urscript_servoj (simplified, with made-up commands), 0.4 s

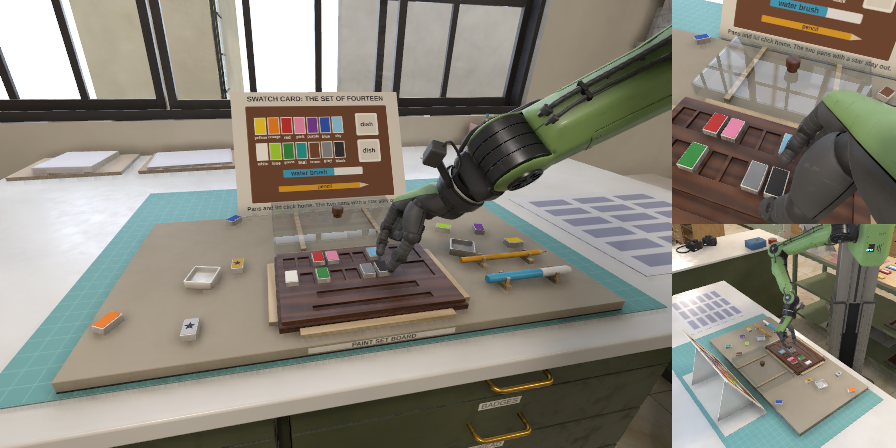R joints -45 60 111 -36 118, 323 -415 68, 30 32 -90, 59 -80 -9, 22, tips 16 20 125, 16 71 125, 6 44 66, -10 42 58. Torso joints 884. Camera 212 20 337, 37 -82 -44, -91 -42 1
servoj([-0.7832, 1.0469, 1.9319, -0.6264, 2.0650])
rq_move(196)
set_thumb([0.016, 0.020, 0.125])
set_index([0.016, 0.071, 0.125])
set_middle([0.006, 0.044, 0.066])
set_ring([-0.010, 0.042, 0.058])
set_torso([0.884])

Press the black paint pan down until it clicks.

servoj([-0.7981, 0.9977, 1.9242, -0.5614, 2.0698])
rq_move(199)
set_thumb([0.015, 0.021, 0.124])
set_index([0.015, 0.072, 0.125])
set_middle([0.006, 0.043, 0.073])
set_ring([-0.010, 0.040, 0.065])
